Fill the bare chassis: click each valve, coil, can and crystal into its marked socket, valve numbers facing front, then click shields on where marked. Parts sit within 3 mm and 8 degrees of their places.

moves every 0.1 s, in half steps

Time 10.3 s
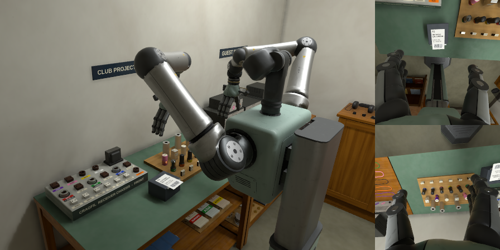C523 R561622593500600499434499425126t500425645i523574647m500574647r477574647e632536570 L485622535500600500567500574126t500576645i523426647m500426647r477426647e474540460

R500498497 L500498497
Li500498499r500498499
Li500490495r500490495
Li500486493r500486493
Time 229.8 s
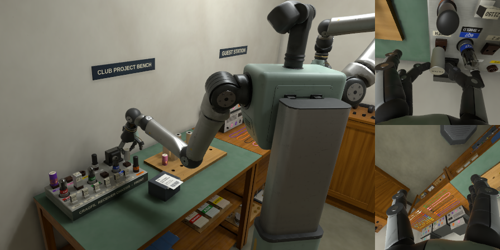C523 R662587593499600499401499486126t500425645i523574647m500574647r477574647e703502530 L427677578478594526434505425024t500522643i523423645m500480646r477423646e509647512

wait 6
L501498499
hold
hold
L500500494499500501500
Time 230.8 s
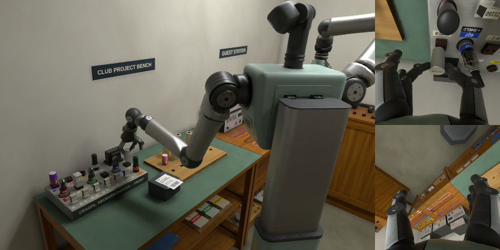C523 R662587593499600499401499486126t500425645i523574647m500574647r477574647e703502529 L427677578478594525434505425024t500522643i523423645m500480646r477423646e509647512

L499502490
L499504490
L500504494
L501506499
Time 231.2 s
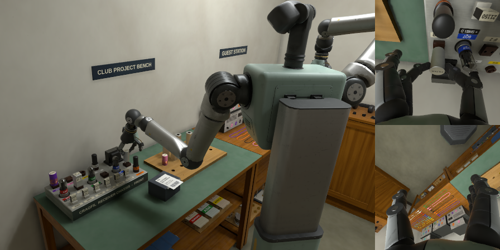C523 R662587593499600499401499486126t500425645i523574647m500574647r477574647e703502529 L427679576477594525434504425024t500522643i523423645m500480646r477423646e510647511

L500508500t500466481m500550463
L501510499t500471486i500503501m500545471r500503501
L501512499t500476490i500506503m500538479r500505502
L501510499t500482493m500531485
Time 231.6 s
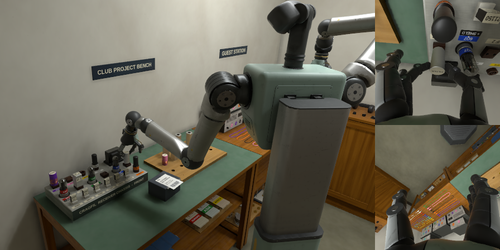C523 R662587593499600499401499486126t500425645i523574647m500574647r477574647e703502530 L427681576478594525434504425025t500522644i523426647m500480646r477426647e510647512

L501508499t500484494i500501501m500528487r500502500
Li500498499r500498499
Lt500483494i500496498
Lr500496499
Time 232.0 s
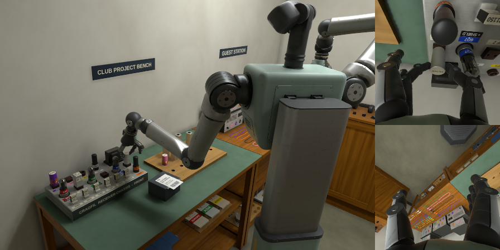C523 R662587593499600499401499486126t500425645i523574647m500574647r477574647e703502530 L427682576477594525434504425025t500523644i523425646m500480646r477425646e511647512

Li500497499
L499502499i500498499
L499516499
L500530497t500480493m500530485r500500499
